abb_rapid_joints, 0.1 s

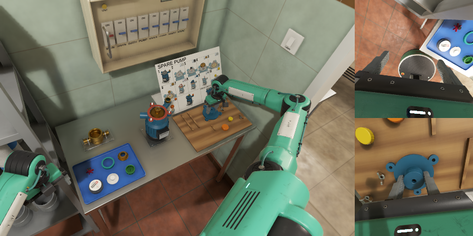R joints 54 85 -71 82 -90 71 16, 470 -692 38, 1 0 -100, 35 94 0, 44. L joints 87 36 -81 96 -92 97 -119, 608 155 205, 0 0 -100, 0 -100 0, 110. Torso joints 628. Base. Camera 155 158 996, 34 -54 -77, -78 -62 9
T_ROB_R: MoveAbsJ [53.7,85.4,-71.5,82.0,-90.3,71.4,16.4], vmax, fine, tool0;
T_ROB_R: g_MoveTo 43.8;
T_ROB_L: MoveAbsJ [86.7,35.6,-81.4,96.4,-92.1,96.9,-119.5], vmax, fine, tool0;
T_ROB_L: g_MoveTo 110.0;
Set_torso [627.6];
Set_base [0.0,0.0,0.0];

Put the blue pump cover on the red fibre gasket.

T_ROB_R: MoveAbsJ [54.4,86.0,-70.7,83.2,-90.5,72.9,17.0], vmax, fine, tool0;
T_ROB_R: g_MoveTo 33.8;
T_ROB_L: MoveAbsJ [86.7,35.7,-81.3,96.5,-92.0,96.9,-119.5], vmax, fine, tool0;
